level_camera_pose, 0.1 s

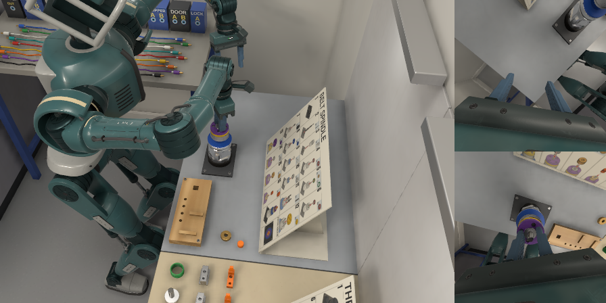R -11 935 916, 0 100 0, 39 0 -92, 24. L 21 923 1176, 10 97 -24, -92 0 -38, 66. Base. Camera 1103, 1 76 65, 100 -1 0
R497734479500600500539500408024 L505731544510597476408500462066 B500500500

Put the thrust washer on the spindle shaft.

R497734479499600499539500408036
